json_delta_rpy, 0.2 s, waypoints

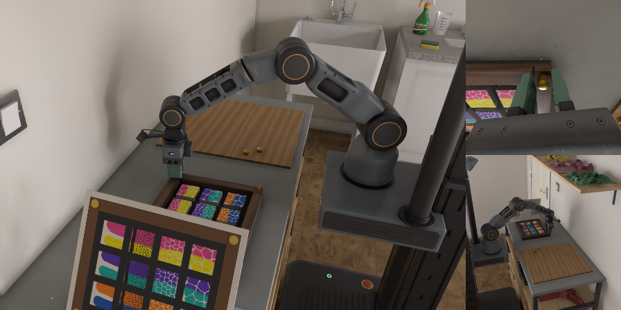R 602 156 50, 0 0 -100, 18 -98 0, 26. Base. Camera 220 1071 737, 19 -82 -54, -97 -25 4

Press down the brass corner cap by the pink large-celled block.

{"arm": {"position": {"x": -0.4, "y": -0.1, "z": 12.6}}}
